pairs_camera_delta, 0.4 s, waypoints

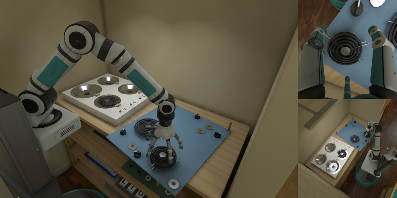R 69 235 881, -2 85 52, 80 -29 52, 158, tips 0 -90 147, 86 -28 146, 53 73 147, -53 73 147, -85 -28 147. Base. Camera 761, 2 -86 -51

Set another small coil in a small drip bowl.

position x=+4 y=+3 z=-5 rotation rx=-0.3 ry=+0.2 rz=-0.1 thumb thumb_x=+0 thumb_y=+0 thumb_z=+0 index index_x=+0 index_y=+0 index_z=+0 middle middle_x=+0 middle_y=+0 middle_z=+0 ring ring_x=+0 ring_y=+0 ring_z=+0 little little_x=+0 little_y=+0 little_z=+0 | base forward=+0 left=+1 turn_left=+0.0
